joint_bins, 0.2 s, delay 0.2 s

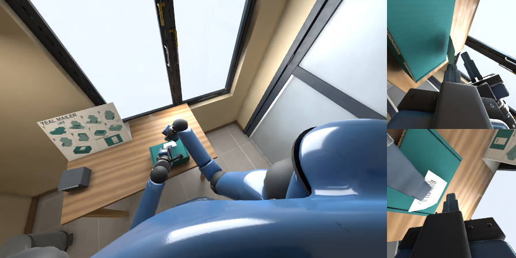R joints -20 12 101 14 -86 -116, 548 10 163, 34 37 -86, 57 65 50, 0. L joints -34 -15 117 -16 -45 121, 475 7 165, 80 -30 -52, 55 4 83, 0. Torso joints 687. Base. Camera 98 -21 862, 55 -17 -82, -30 -95 0

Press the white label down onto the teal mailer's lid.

128 125 120 128 139 125 0 126 125 121 122 136 135 0 128 128 128 128
